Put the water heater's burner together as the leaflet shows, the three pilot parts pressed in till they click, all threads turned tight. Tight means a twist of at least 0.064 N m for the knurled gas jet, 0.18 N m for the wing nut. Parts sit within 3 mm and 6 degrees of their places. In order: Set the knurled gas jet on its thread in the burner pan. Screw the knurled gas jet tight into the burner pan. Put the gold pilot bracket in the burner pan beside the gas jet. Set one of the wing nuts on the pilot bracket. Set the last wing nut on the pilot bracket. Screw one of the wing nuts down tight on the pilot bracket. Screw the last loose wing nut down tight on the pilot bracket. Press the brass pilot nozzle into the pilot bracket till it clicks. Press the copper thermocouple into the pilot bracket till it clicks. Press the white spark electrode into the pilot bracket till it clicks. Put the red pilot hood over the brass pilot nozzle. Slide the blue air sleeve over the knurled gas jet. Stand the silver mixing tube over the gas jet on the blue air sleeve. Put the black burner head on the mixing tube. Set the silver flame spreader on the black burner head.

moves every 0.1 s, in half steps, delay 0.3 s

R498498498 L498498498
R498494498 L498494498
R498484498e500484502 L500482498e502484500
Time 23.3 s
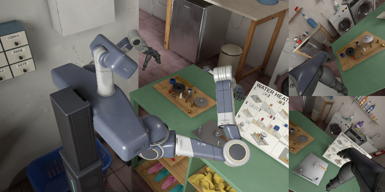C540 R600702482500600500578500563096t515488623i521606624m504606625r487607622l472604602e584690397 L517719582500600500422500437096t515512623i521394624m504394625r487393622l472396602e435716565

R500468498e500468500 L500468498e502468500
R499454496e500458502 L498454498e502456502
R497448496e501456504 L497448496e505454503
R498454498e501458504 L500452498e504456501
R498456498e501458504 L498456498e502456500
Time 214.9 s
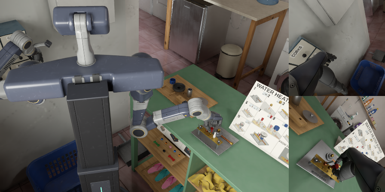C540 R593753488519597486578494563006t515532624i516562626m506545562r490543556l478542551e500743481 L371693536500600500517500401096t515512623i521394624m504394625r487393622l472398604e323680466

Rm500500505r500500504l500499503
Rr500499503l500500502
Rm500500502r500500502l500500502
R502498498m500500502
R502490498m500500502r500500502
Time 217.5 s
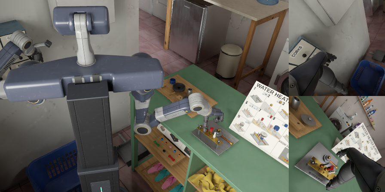C540 R592745490519597486578494563087t515495625i524596626m506597626r490540566l478539560e505743486 L371693536500600500517500401096t515512623i521394624m504394625r487393622l472398604e323680466

R473494594503494504500t500503500i500499500m500499500
R472496596503494504500t500508500i500497500m500499500r500500498l501501498
R473498596503492504500t500505500i500496500m500496500r501500500l501500500
R474502598503490506500i500495500m500495500
R472504598505490505500t500502500i500496500m500495500r500500501l500500501
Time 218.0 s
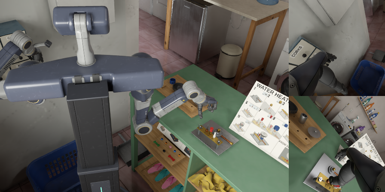C540 R586742512518598488576494565061t515508624i524585625m506585625r490540566l478539560e503743486 L371693536500600500517500401096t515512623i521394624m504394625r487393622l472398604e323680466

R472504596505490505500t500504500m500499500r499500500
R473504596503490506500t500501500m500499500
R473506596503490508500t500503500i500498500m500498500r500500499l500500499e503490542
R472508596505490507500t500499500i501500500m500499500r501500500l501500500
R472508596505490505500i500501500
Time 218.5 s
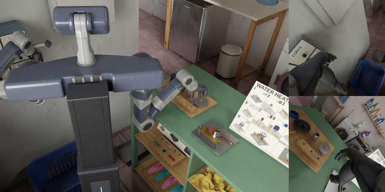C540 R579743536514599492571496571051t515514624i524580625m506580625r490540566l479539560e504742490 L371693536500600500517500401096t515512623i521394624m504394625r487393622l472398604e323680466

R473508596503488506500i500501500m500501500
R473510596503488506500r499500500
R473512596505490505500
R473512596505490507500
R473514596503492506500
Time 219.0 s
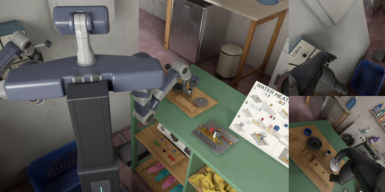C540 R571745563509600495563498577050t515515624i524579625m506579625r491540566l479539560e506739502 L371693536500600500517500401096t515512623i521394624m504394625r487393622l472398604e323680466

R472516596503492506500
R473518594503492506500
R475522593503494504500
R474526589502494502500
R477528579504496501500
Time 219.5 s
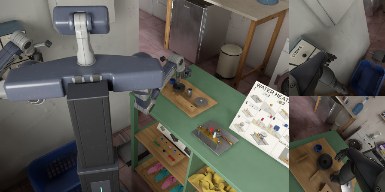C540 R562750593502600498556500583050t515514624i524579625m506580625r490540566l479539560e507732517 L371693536500600500517500401096t515512623i521394624m504394625r487393622l472398604e323680466

R482530562502498502500
R489528540
R495524521
R499514506
R500504498502500500500
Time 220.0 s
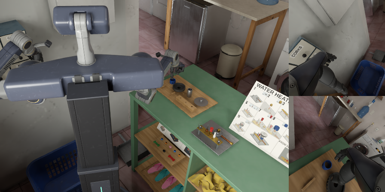C540 R556758615500600499552501585050t515514624i524579625m506580625r490540566l479539560e508725526 L371693536500600500517500401096t515512623i521394624m504394625r487393622l472398604e323680466

hold
hold
hold
hold
R502498498
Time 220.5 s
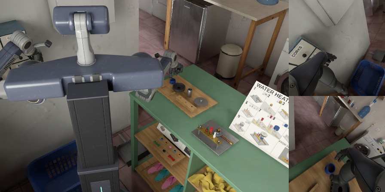C540 R555760617500600500552500585050t515514624i524579625m506580625r490540566l479539560e508725526 L371693536500600500517500401096t515512623i521394624m504394625r487393622l472398604e323680466

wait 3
R502514498
R502528498
R502536498
R500534498
R500526498
R502518498
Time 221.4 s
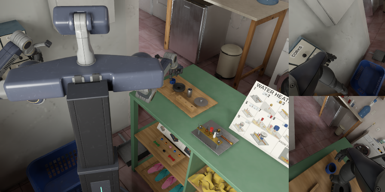C540 R555764617500600500552500585050t515514624i524579625m506580625r490540566l479539560e509725525 L371693536500600500517500401096t515512623i521394624m504394625r487393622l472398604e323680466

R502508498
hold
hold
Rt500505500i500495500m500495500
hold
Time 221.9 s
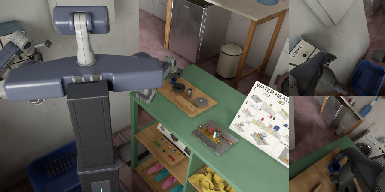C540 R556770617500600500552500585050t515514624i524579625m506580625r490540566l479539560e509726524 L371693536500600500517500401096t515512623i521394624m504394625r487393622l472398604e323680466

Rt500505500i500495500
Rt500504500i500495500m500495500
Rt500504500i500495500
Ri500495500m500496500
Rt500499500i500499500m500495500
Rt500501500i500499500m501500500
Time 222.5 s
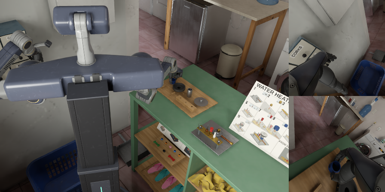C540 R556770617500600500552500585039t515519624i524574625m506574625r490540566l479539560e509726524 L371693536500600500517500401096t515512623i521394624m504394625r487393622l472398604e323680466

Rt500507499i499497499m500499499r500500499l500500499
Rt501513498i499495499m500497499r500500497l500500497
Rt501514497i499494498m499495498
Ri499493499r500500497
Rt501513497m500494498r500500497l501501497
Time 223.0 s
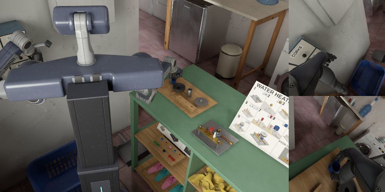C540 R556770617500600500552500585035t515521624i524571625m506571625r490540566l479539559e509726524 L371693536500600500517500401096t515512623i521394624m504394625r487393622l472398604e323680466

Ri499492499
Rr500500497
Rr500501497l500500498
hold
R500494498r500501497l500500498
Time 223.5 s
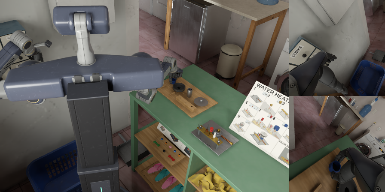C540 R556770617500600500552500585033t515522624i524571626m506571625r490540561l479540555e509726524 L371693536500600500517500401096t515512623i521394624m504394625r487393622l472398604e323680466

R500482498
R505466491
R509454478r500501499l500501499
R517450459
R528448437500504500500
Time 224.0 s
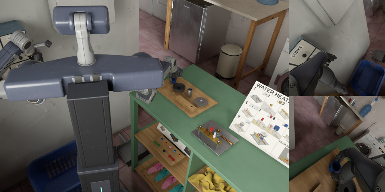C540 R556767617500600500552500585033t515522624i524571626m506571625r490541557l479540552e508726524 L372693536500600500517500401096t515512623i521394624m504394625r487393622l472398604e323680466

R537454419500508500500r500502499l500501499
R539464408500510500500
R542472402500510502500
R544476399498512502500
R544482399498514500500
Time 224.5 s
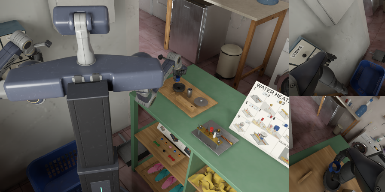C540 R562755601501600501556499583033t515522624i524571626m506571625r490542556l478541551e508731517 L371693536500600500517500401096t515512623i521394624m504394625r487393622l472398604e323680466

R546488399498516500500
R546490397498516500500
R546492397500518500500
R544494397500518500500
R544496397498518500500
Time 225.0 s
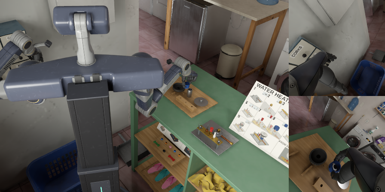C540 R574750574500600500566500575033t515522624i524571626m506571625r490543556l478542551e509736507 L371693536500600500517500401096t515512623i521394624m504394625r487393622l472398604e323680466

R544500399498518502500
R546502399500516500500
R544502397500516500500
R544504399500516500500
R544506399500514500500
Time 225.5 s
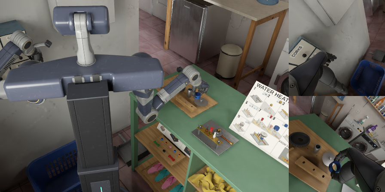C540 R586749547500600500578500563033t515522624i524571626m506571625r490543556l478542551e510739500 L371693536500600500517500401096t515512623i521394624m504394625r487393622l472398604e323680466

R544508399500514500500
R544512401498512500500
R543514404498510500500
R536516413500508500500
R530518428
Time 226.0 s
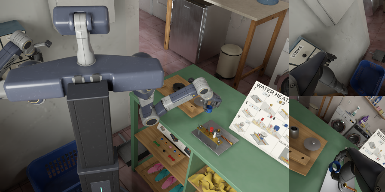C540 R598751519500600500585500552033t515522624i524571626m506571625r490543556l478542551e514739497 L372693536500600500517500401096t515512623i521394624m504394625r487393622l472398604e323680466

R524520447
R515520467
R507516481
hold
hold
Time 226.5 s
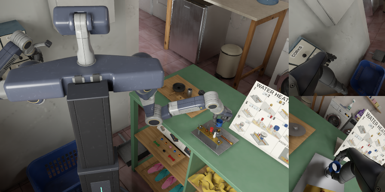C540 R607756500500600500588500548033t515522624i524571626m506571625r490543556l478542551e519739496 L372693536500600500517500401096t515512623i521394624m504394625r487393622l472398604e323680466

hold
hold
hold
R500504498
R502508498502502500500
R502510498
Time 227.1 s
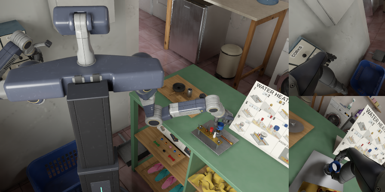C540 R607757499500600500588500548033t515522624i524571626m506571625r490543556l478542551e519739496 L372693536500600500517500401096t515512623i521394624m504394625r487393622l472398604e323680466

R500512498502500502500
R499512496504500501500
R501512496
R500510498502500500500
R500510498
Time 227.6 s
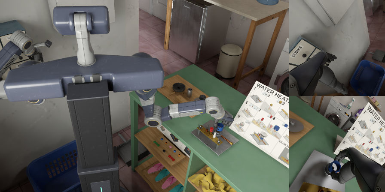C540 R608760499499600502588500548033t515522624i524571626m506571625r490543556l478542551e518739495 L372693536500600500517500401096t515512623i521394624m504394625r487393622l472398604e324680466

R500510498502500502500
R502510498
R502508498
R500508498
R500510500
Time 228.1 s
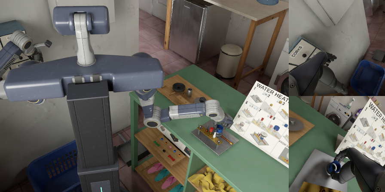C540 R608763499499600504588499547033t515522624i524571626m506571625r490543556l478542551e517739494 L372693536500600500517500401096t515512623i521394624m504394625r487393622l472398604e323680466

R500510500
R500510498
R500508498
R500506498t502512498m500494499
hold
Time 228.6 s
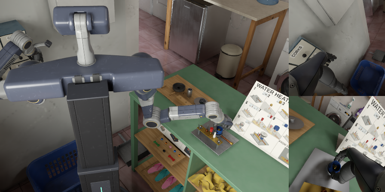C540 R608766499499600504588499547033t515522624i524571626m506571625r490543556l478542551e516740494 L372693536500600500517500401096t515512623i521394624m504394625r487393622l472398604e323680466

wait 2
Rt501508499i500495499m500497499
Rt500501500i500499500m500499500
Rt500499500i500501500m500501500
Rt500498500i500503500m500503500
Rt500497500i500504500m500504500
Rt500494500i500507500m500507500r500499501l500499501
